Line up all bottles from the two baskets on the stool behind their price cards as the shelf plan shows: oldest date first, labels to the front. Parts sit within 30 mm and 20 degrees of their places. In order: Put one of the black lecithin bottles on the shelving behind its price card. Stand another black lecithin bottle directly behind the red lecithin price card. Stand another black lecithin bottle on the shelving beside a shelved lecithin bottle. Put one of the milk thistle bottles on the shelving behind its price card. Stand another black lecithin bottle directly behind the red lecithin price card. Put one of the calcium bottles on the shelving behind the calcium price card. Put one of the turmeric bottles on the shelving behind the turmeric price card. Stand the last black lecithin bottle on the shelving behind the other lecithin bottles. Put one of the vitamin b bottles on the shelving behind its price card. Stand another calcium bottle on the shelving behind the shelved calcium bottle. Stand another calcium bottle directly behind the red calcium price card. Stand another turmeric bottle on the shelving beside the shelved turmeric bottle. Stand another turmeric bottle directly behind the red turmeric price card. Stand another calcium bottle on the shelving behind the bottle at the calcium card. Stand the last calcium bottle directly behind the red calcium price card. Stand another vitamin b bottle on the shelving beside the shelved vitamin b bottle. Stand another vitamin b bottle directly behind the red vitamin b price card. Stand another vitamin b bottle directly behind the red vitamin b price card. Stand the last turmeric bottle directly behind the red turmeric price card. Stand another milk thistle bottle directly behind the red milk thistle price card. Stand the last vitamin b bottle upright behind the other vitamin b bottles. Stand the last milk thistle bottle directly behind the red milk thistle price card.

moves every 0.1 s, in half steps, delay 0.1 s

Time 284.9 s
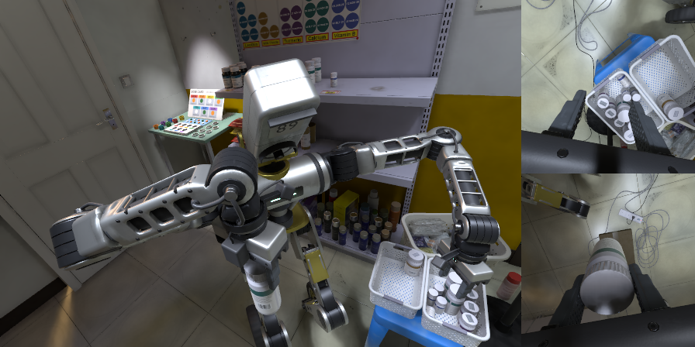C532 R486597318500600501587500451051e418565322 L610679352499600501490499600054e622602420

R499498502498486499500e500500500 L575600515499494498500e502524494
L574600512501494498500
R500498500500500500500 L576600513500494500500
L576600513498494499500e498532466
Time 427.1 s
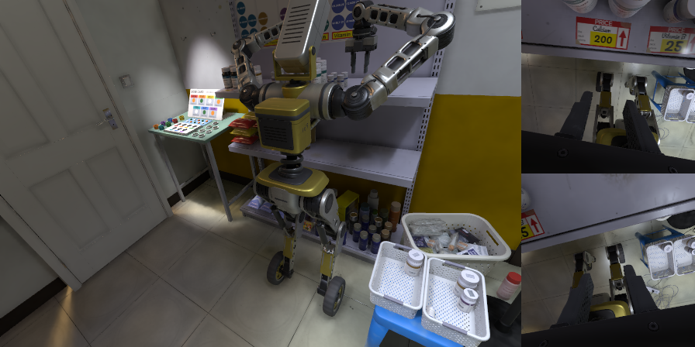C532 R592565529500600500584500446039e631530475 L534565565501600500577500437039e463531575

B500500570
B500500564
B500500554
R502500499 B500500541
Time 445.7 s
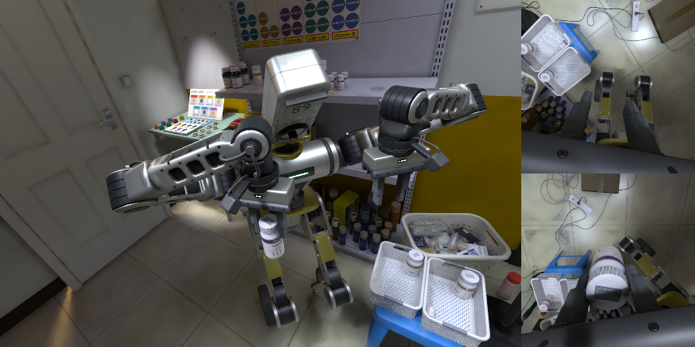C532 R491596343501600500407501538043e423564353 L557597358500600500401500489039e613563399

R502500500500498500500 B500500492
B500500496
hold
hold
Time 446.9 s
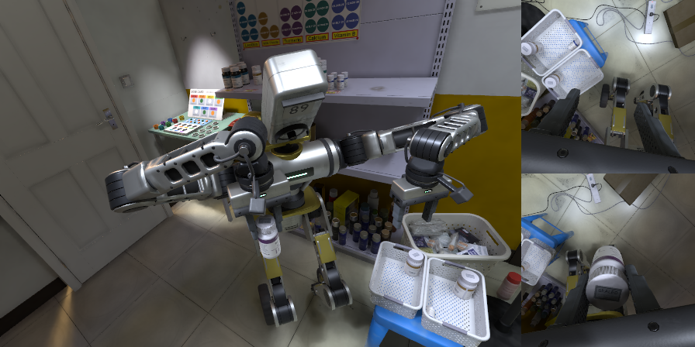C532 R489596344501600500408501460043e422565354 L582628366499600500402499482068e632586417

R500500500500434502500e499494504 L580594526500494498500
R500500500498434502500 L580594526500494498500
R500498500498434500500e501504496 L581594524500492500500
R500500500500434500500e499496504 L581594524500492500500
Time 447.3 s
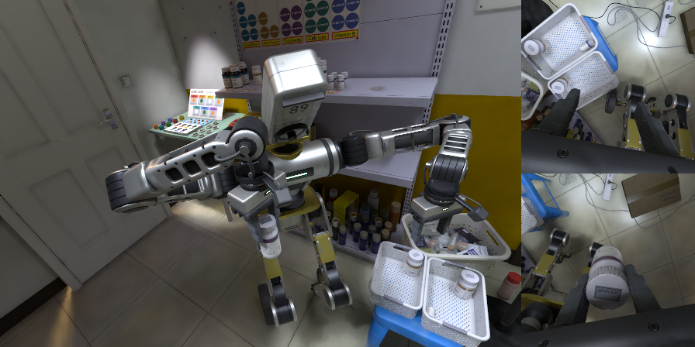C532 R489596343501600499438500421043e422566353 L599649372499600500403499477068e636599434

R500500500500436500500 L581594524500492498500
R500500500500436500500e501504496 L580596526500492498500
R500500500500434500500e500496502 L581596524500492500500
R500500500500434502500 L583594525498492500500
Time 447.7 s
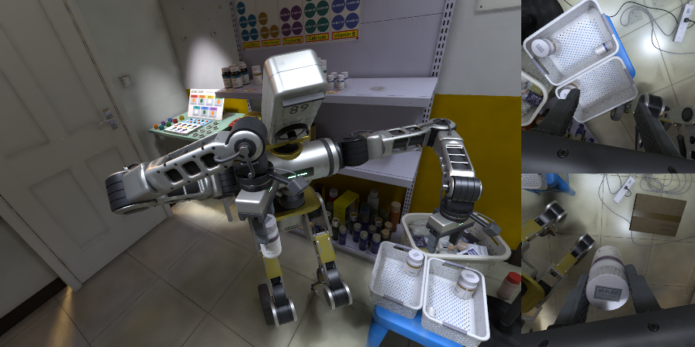C532 R489596343501600500482500402043e422565354 L617669377499600501404499471068e635605446

R500500500500434500500e502502498 L583594525498492500500
R500500500500434500500e499496504 L581594524500492498500
R500498500500434500500 L581594524500492498500
R500498500500434500500e499496504 L581594524498494500500
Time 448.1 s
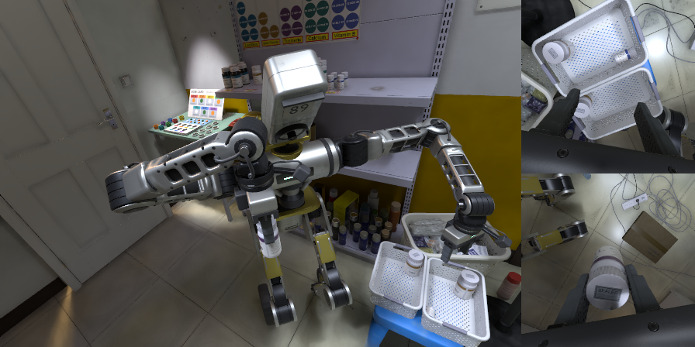C532 R489596344501600500530500405043e422566353 L634690383500600501406500466068e635607449

R500500500500434500500e499492506 L581596524498492500500
R500500500498440500500 L581594524498492500500
R500500500498462500500 L581594522500492500500
R500500500500486500500 L579592522500492498500e502524437
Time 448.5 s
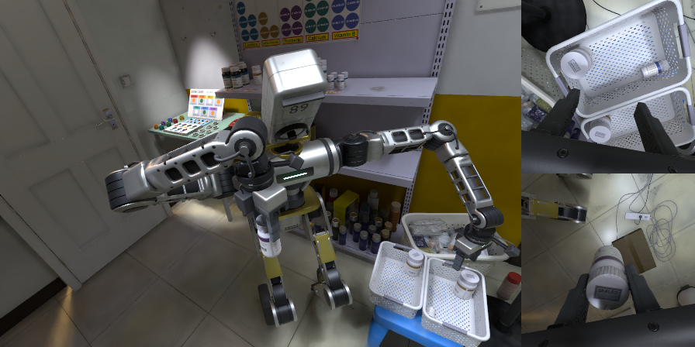C532 R489596343501600500566499425043e422566354 L651711389499600501408499461068e636607440

L570582518498494498500e499536441
L556566515498494500500
R500498500500500500500 L531536506
L510512502
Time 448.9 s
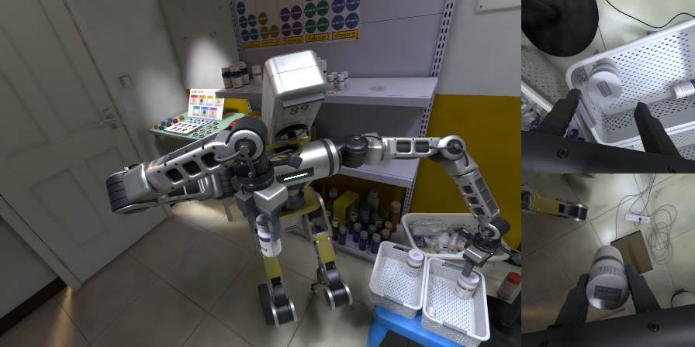C532 R490596343501600500566499425043e422566354 L663725393499600500410499457068e636614430

R498500500
hold
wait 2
L500528500
L500554500500500498500
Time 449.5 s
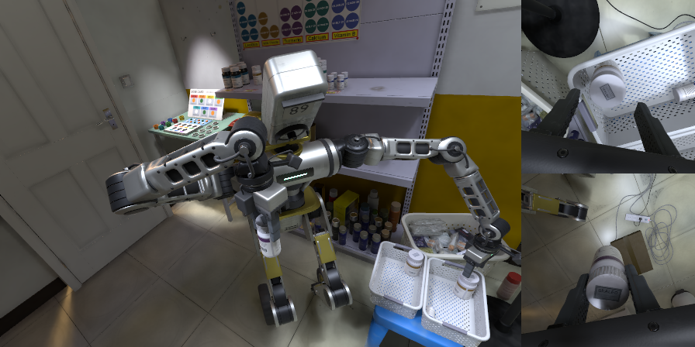C532 R489596343501600500566499425043e422566353 L663725393500600500410500457068e635615429

L500566500
L500562500
L500552502
L500538500
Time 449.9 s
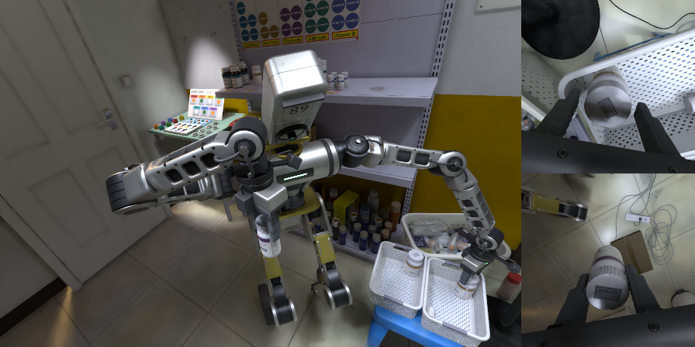C532 R489596343501600500566499425043e422566353 L663739393500600500410500457068e632626422

L502520500
hold
L500500500
hold
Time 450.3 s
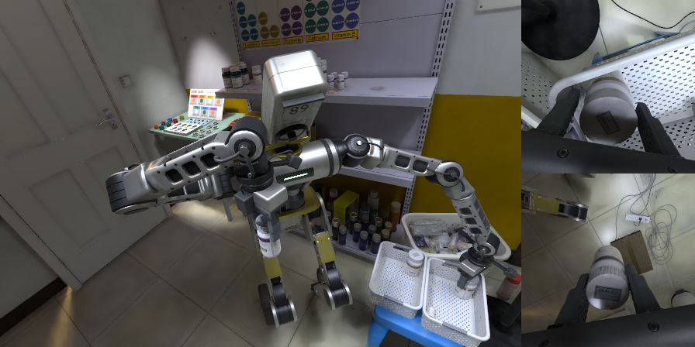C532 R489596343501600500566499425043e422566353 L663742393500600500409500457068e631629420

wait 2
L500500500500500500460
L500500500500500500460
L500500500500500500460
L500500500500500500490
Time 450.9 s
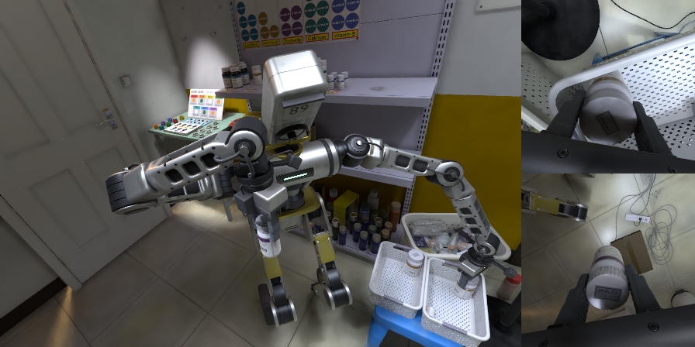C532 R489596343501600500566499425043e422566353 L663742393501600500410501457056e631628420

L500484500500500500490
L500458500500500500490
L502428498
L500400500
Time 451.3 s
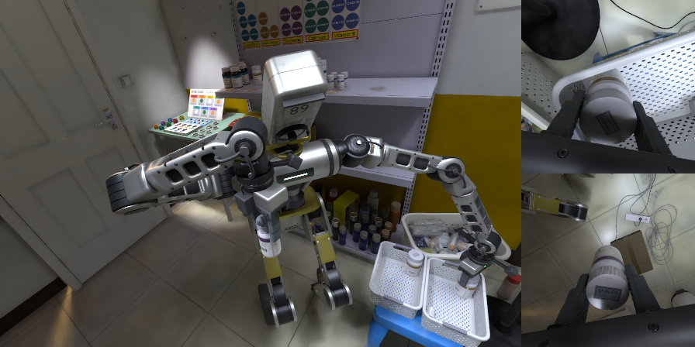C532 R489596343501600500566500425043e422566353 L663736393501600500409501458057e634621424

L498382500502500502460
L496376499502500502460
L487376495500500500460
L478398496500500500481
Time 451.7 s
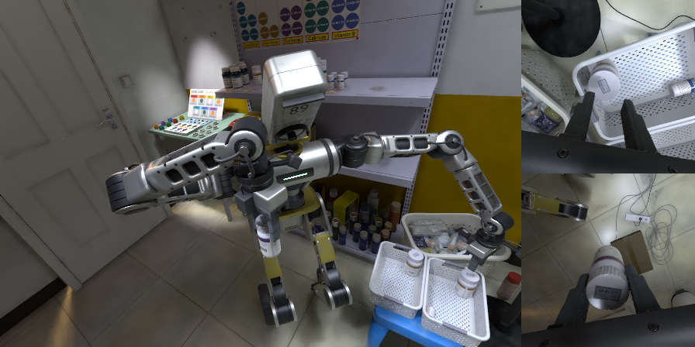C532 R489596343501600500566500425043e422566353 L663711393500600500410500457015e636608442

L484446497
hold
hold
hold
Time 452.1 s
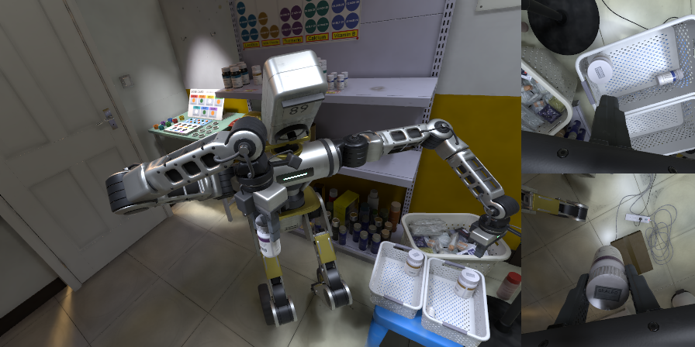C532 R489596343501600500566499425043e422566353 L660701392501600500410500457000e635607447

L500504500500494500540
L504522501500470500540
L507542504500442500540
L509554506500426500531
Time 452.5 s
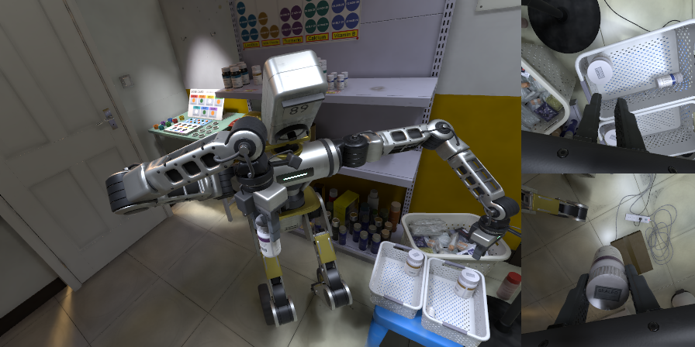C532 R489596343501600500566499425043e422566354 L661704392500600500417500444042e635608444

L509554506500422500500
L509554504500422500500
L511554504500422500500
L511554504498424500500
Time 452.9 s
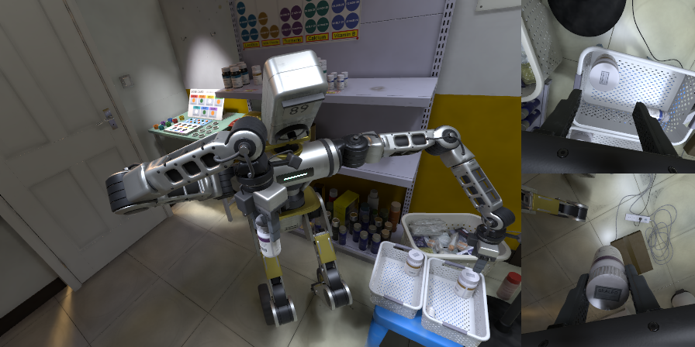C532 R489596343501600500566499425043e422566354 L663716393500600501461500408064e636611436

L509550504498430500500
L505530503500458500500
L502510500500486500500
L500500500500498500500
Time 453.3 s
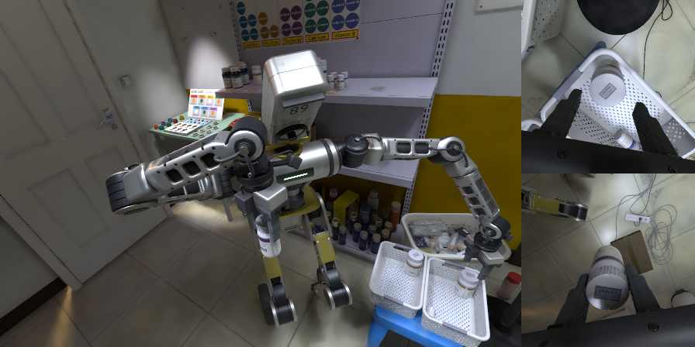C532 R489596343501600500566499425043e422566353 L665725394500600500500500400064e636615431

hold
L498504500
L496526501
L494550501
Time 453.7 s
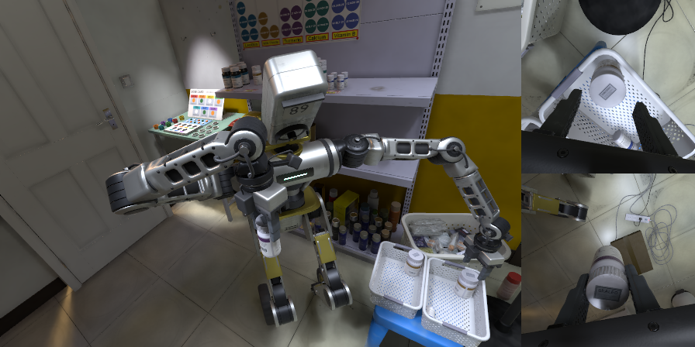C532 R489596343501600500566499425043e422566353 L664727394500600500501500400064e635616430

L496564501
L498562500
L500552500
L500538500
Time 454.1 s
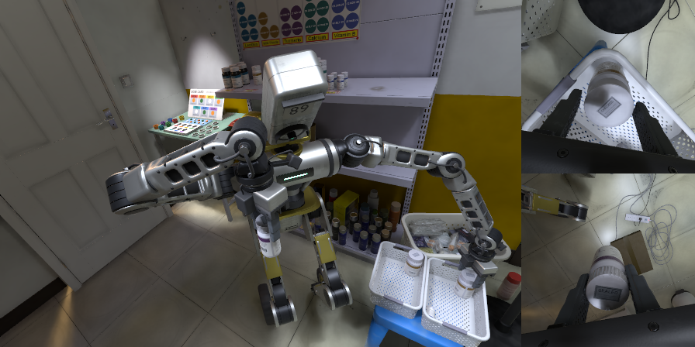C532 R489596343501600500566499425043e422566353 L663739394500600500500500400064e632626423

L500520500
hold
hold
L500500500500500500460
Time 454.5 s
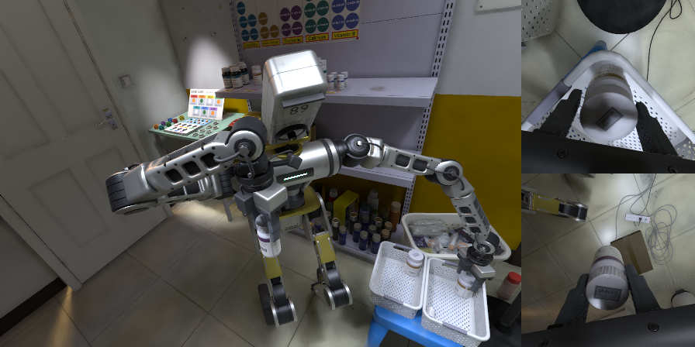C532 R489596343501600500566499425043e422566353 L663742394500600500500500400064e631628422

L500500502500500500460
L500500500500500500490
L500500500500500500490
L500496500500500500490
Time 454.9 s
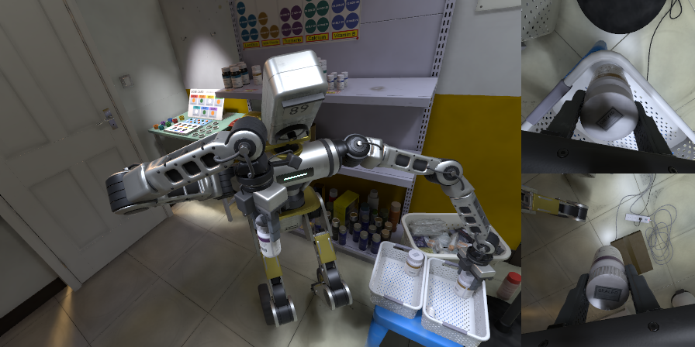C532 R489596343501600500566499425043e422566353 L663742394500600500500500400056e632628422

L500474500
L502444500
L502410500
L500388500
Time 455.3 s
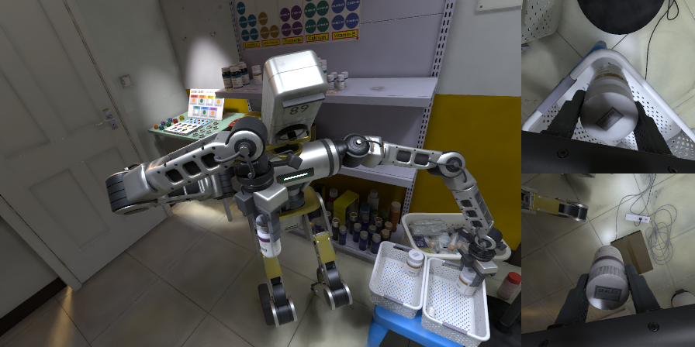C532 R489596343501600500566500425043e422566353 L663734394500600500500500400056e634623424

L496378499
L492376498
L479376494
L462380488
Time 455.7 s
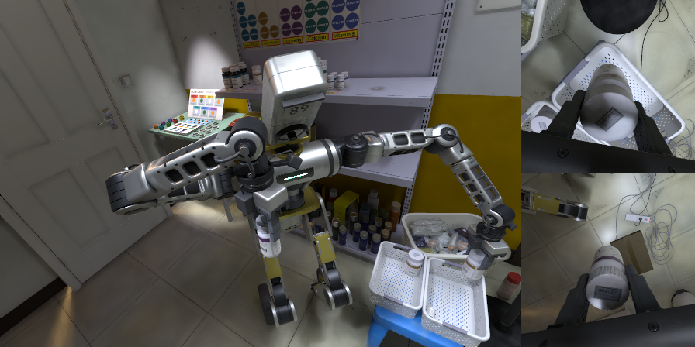C532 R489596343501600500566500425043e422566353 L661705394500600500501500400056e635607446

L445386481
L433394479
L423400475
L418404474e493502515
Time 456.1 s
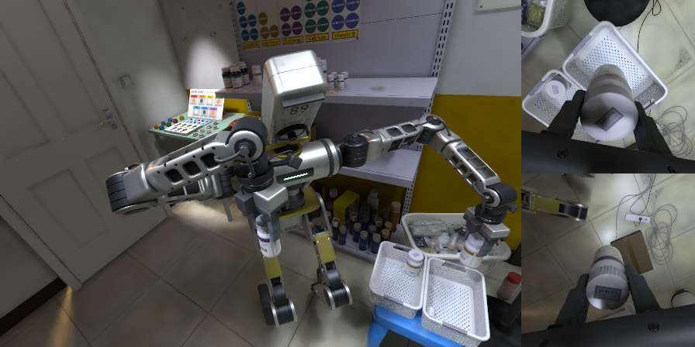C532 R489596343501600500566500425043e422566353 L648682389501600500501499400056e633605456

L412410472e498506502
L408414470
L406416469
L404416471
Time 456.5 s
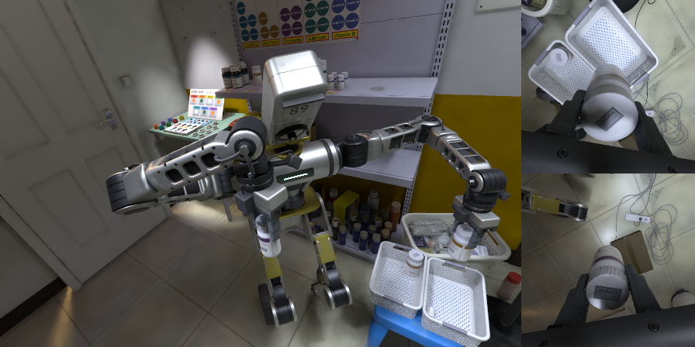C532 R489596343501600500566500425043e422566354 L629663383501600500501500400056e633605455

L404416469
L404418469
L404416469
L404416471
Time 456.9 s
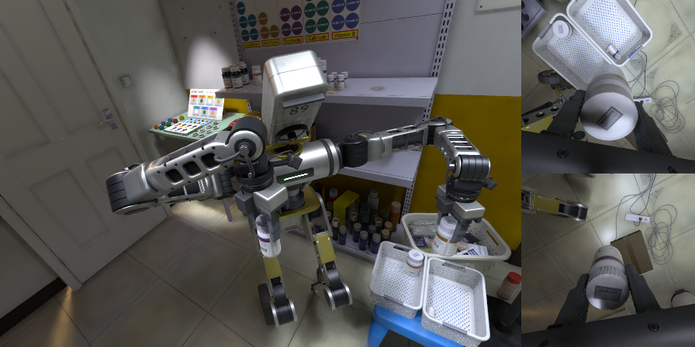C532 R489596343501600500566500425043e422566354 L609645376500600499501499400056e636603442

L404418471e499464404
L404418471
L406416469
L406418469
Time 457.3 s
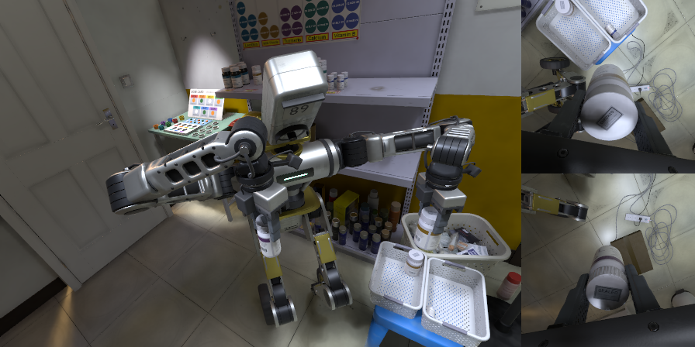C532 R489596343501600500566499425043e422566354 L589628369500600500501500400056e635594421

L406418469e459426408
L406418471500502500500e447402428
L406416471e437386449
L410418472500500500500e428390461
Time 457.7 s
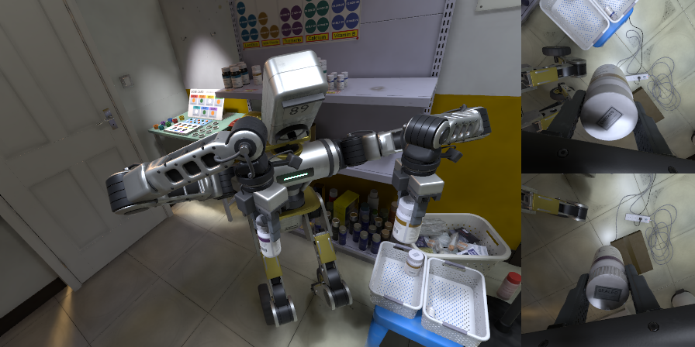C532 R489596343501600500566500425043e422566353 L569610362501600500500500400056e624575404

L418426474e427406475
L431440478e437432479
L462464488
L487488495
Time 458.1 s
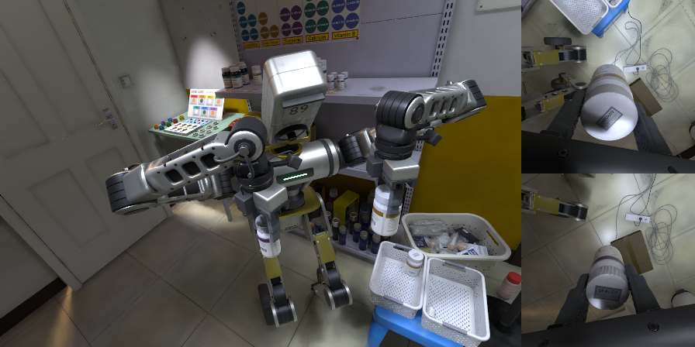C532 R489596343501600500566499425043e422566353 L556598358501600500500500400056e613561400

hold
hold
hold
R500492500e500494500 L502492500e502494502
R500480500e500480500 L502480500e500480502
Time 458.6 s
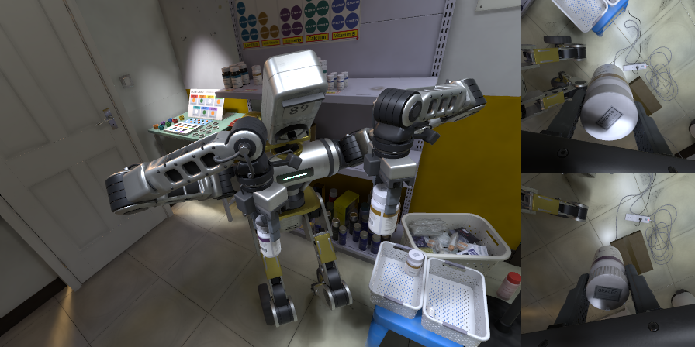C532 R489596343501600500566500425043e422566353 L555597358500600500500500400056e611560399

R500464500e500466500 L500464500e500466500
R500454500e502456500 L500454502e498456500
R500446500e504452501 L500446500e498452502
R500450502e502454500 L500450500e498454502
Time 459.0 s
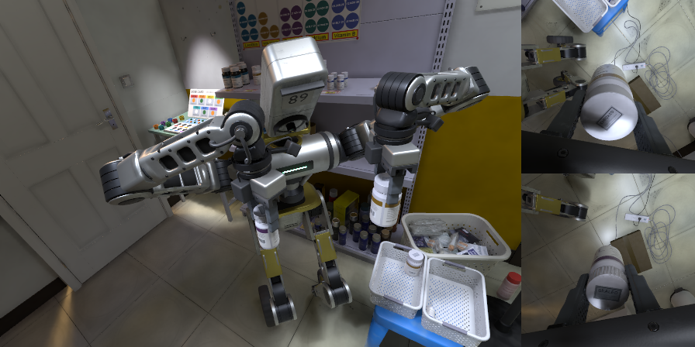C532 R489586343501600500566500425043e422557354 L555587358500600500500500400056e611551399

R500456502e500458500 L500456500e500458500
R500458500e500458500 L500456502e500458500
R500458500e500458500 L500456500e500458500
R500458500e500458500 L500458500e500458500
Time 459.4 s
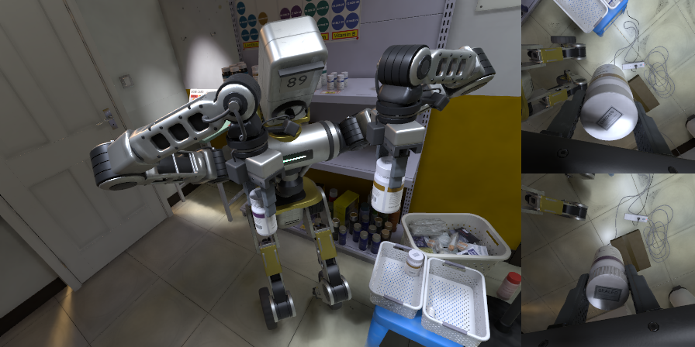C532 R489578343501600500566499425043e422550354 L555579358500600500500500400056e611544399

R500458500e500458500 L500460500e500458500
R500458500e500458500 L500458500e500458500
R500460500e500458500 L500458500e500458500
R500462500e500458500 L500462500e502460500
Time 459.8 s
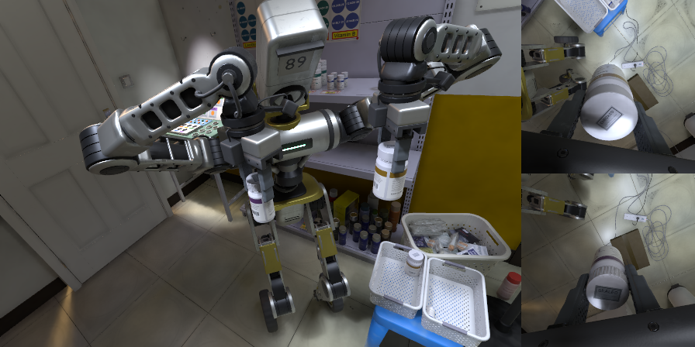C532 R489569343501600500566499425043e422541354 L555570358500600500500500400056e611535399

R500470500e498462500 L500470500e504462499
R500482500e498476500 L500482500e504476499
R500494500
hold
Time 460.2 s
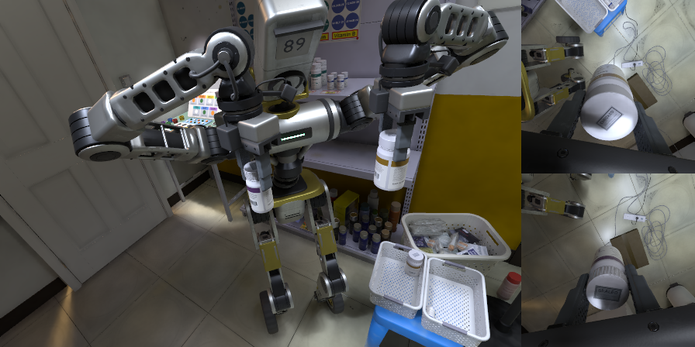C532 R489564343501600500566499425043e422533353 L555565358500600500500500400056e611527399

hold
hold
hold
B498500503
B491500511
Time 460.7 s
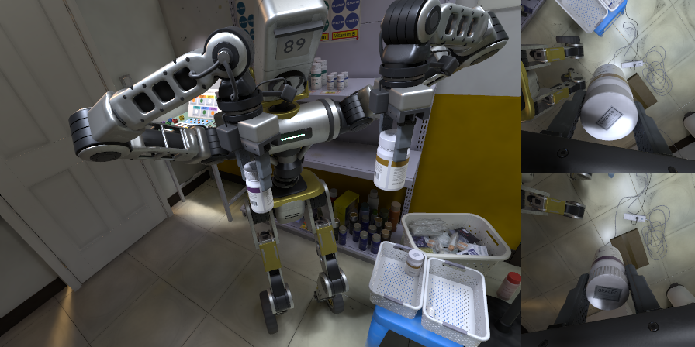C532 R489563343501600500566499425043e422533354 L555565358500600500500500400056e611528399

B481500523
R501498504 B470499535
L501498506 B460498546
R501498502 L501498504 B452498555
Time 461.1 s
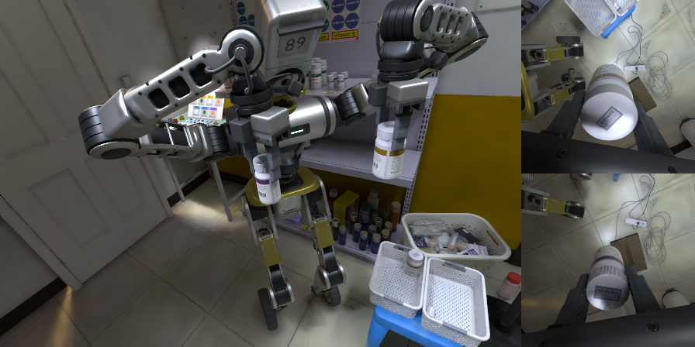C532 R495564353501600500574500432043e427533357 L560565374500600500510500401056e611528421

B446497564
B441496570
L499498502 B437495575
B435495578
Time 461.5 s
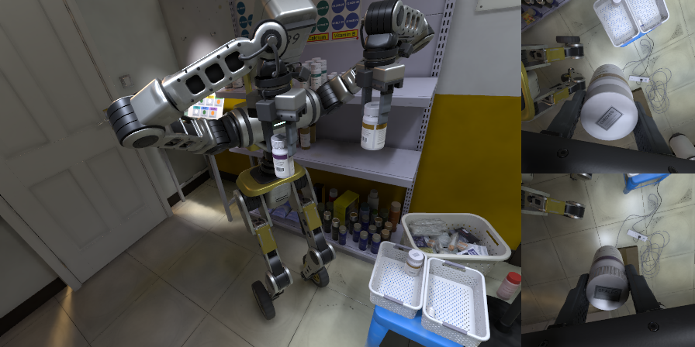C532 R504563377500600500586500449043e437533367 L563565411500600500530500405056e604528467

L499498502 B434495579
B435496577
B438496573
B443496568
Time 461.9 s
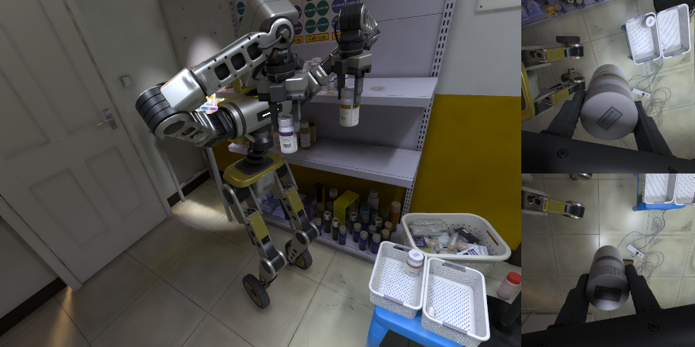C532 R508563402500600500594500467043e443533376 L559565447500600500549500413056e590528504

B449497562
B456498553
L500500497 B464498543
B473499532
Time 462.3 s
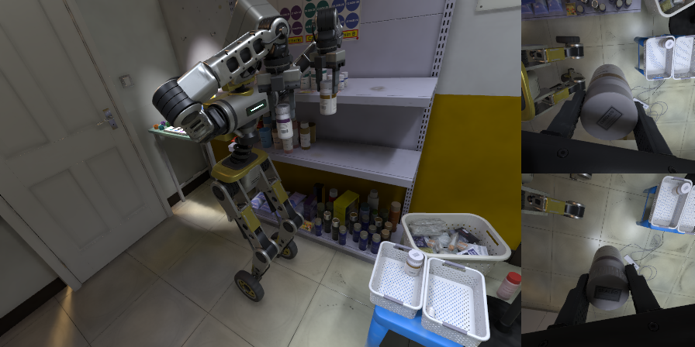C532 R507563425501600500599499485043e449533389 L548565479500600500564500424056e564528546

B483500520
R500500497 L502500496 B493500509
B500500505
B502500509
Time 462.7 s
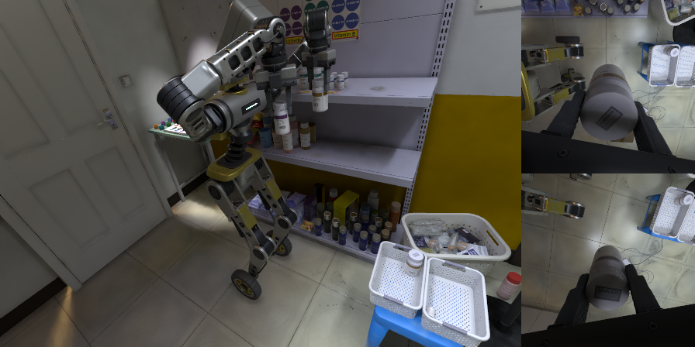C532 R506563429501600500599499490043e450533391 L545565484500600500568500426056e559528552

B501500516
B501500524
B501500531
B502500537
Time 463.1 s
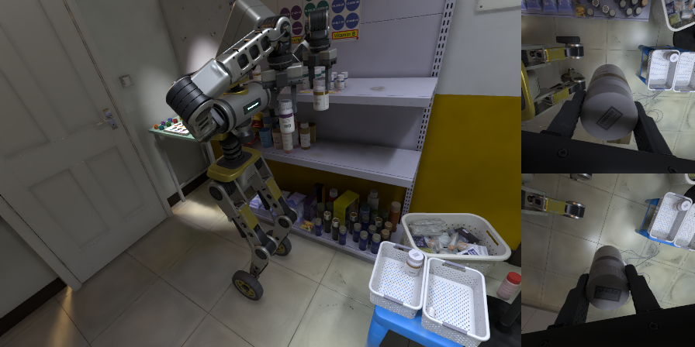C532 R512563432501600500600499496043e458533390 L547565489500600500572500431056e556528558

B503500543
R501500502 B503500549
L501498502 B503501555
B504501560
